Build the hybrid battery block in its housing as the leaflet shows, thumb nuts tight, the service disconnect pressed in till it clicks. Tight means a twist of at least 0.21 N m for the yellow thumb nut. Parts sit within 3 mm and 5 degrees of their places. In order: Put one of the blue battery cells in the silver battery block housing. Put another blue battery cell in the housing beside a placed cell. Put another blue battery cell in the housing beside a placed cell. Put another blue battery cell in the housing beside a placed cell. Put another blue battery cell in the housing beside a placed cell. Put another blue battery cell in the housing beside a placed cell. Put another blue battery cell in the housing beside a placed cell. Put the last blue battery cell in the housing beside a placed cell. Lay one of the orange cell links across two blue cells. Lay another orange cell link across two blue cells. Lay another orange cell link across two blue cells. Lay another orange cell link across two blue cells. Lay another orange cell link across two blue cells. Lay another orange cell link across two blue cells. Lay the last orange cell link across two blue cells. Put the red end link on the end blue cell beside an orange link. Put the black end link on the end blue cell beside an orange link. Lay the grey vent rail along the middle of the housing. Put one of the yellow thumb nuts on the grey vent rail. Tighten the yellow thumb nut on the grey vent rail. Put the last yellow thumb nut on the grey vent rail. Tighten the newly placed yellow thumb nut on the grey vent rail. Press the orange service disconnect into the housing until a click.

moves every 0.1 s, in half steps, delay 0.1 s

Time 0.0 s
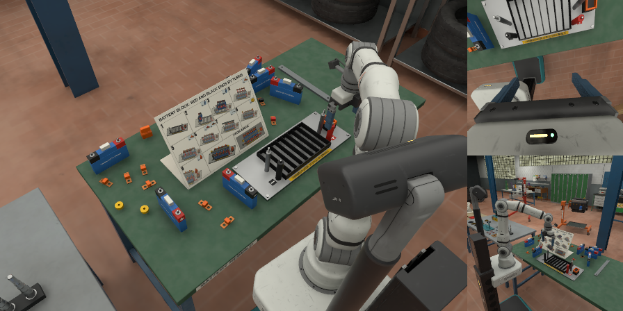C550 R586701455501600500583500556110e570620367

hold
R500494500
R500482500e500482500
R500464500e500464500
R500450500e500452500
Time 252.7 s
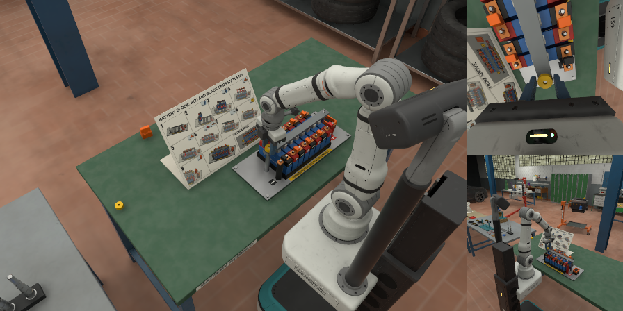C550 R532747465500600501568501427035e585633412

R500500502500380500500
R502500500500380500500
R502500500500380498500
R500500500502380498500
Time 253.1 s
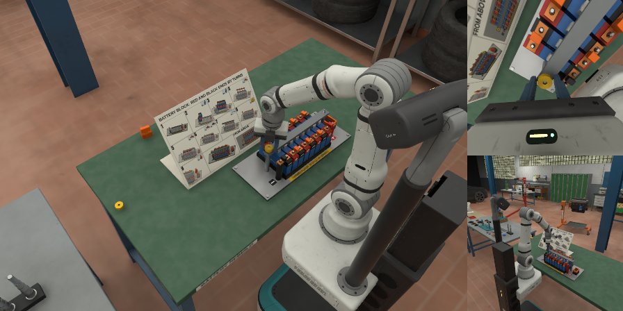C550 R532747466500600501600500491035e585633412

R500500500500380500500
R500500500500380500500
R500498500500380500500
R500498500502380498500
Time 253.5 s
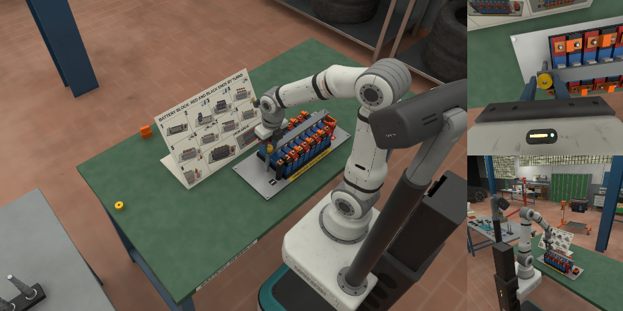C550 R532747466500600501574500568035e585633413

R500500500502382498500
R500500500500380500500
R500500500500380500500
R500500500500380500500
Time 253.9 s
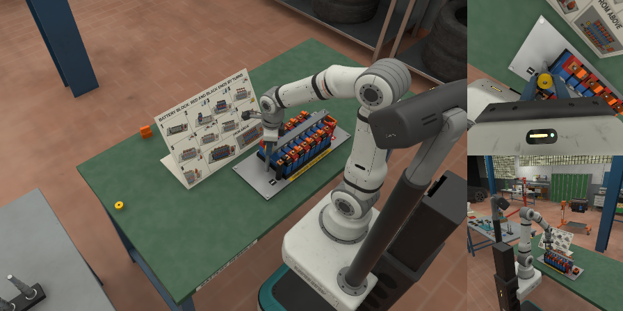C550 R532747466500600501499499600035e585633413

R500500500502380498500
R500500500502388498482
R500500500500424500500
R500500500500466500500
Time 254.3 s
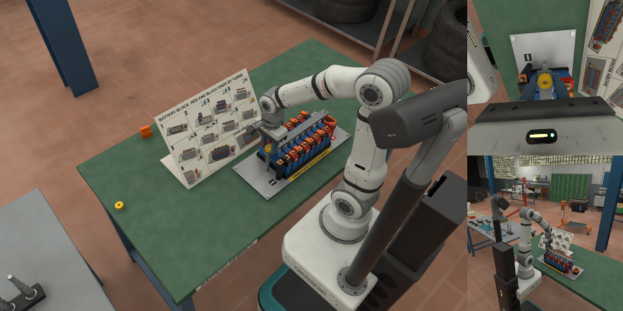C550 R532747466500600501428499570034e585633413

R500500500500492500500
hold
hold
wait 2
R500500500500534500500
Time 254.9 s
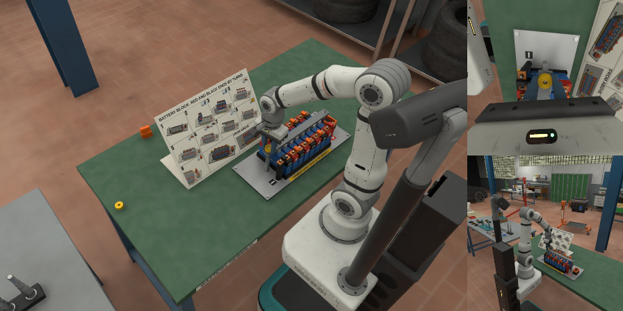C550 R532747466500600501423499564027e585633413

R500500500500568500500
R500500500500594500500
R500500500500606502500
R500500500500614502500
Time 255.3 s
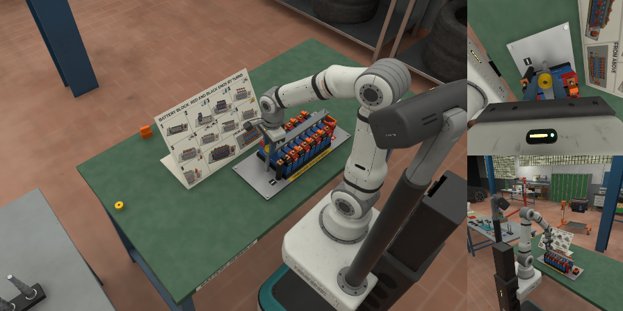C550 R532747466500600501462499592027e585633413

R500500500500614502500
R500500500500614502500
R500500500500614502500
R500500500500614502500
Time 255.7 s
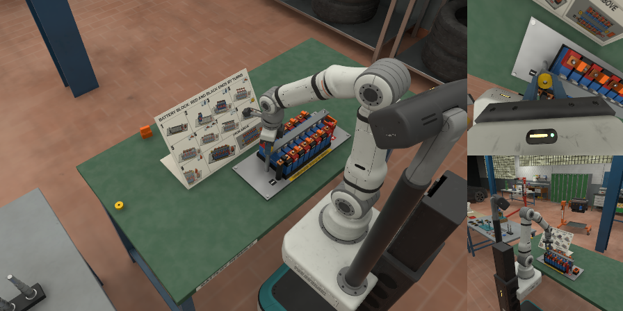C550 R532747466500600501539499592027e585633413

R500500500500614502500
R500500500500616502500
R500500500500616502500
R500500500500614502500
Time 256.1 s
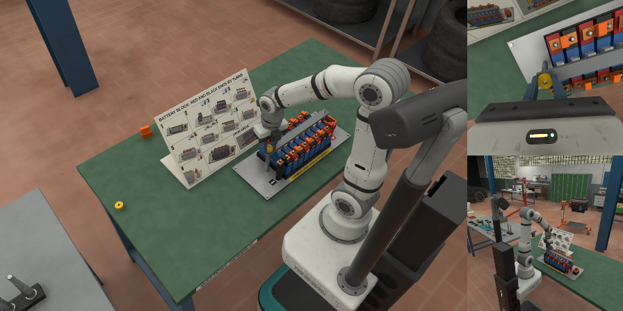C550 R532747465501600501593499536027e585633413

R500500500500614502500
R500500500500614502500
R500500500500614502500
R500500500502614502500
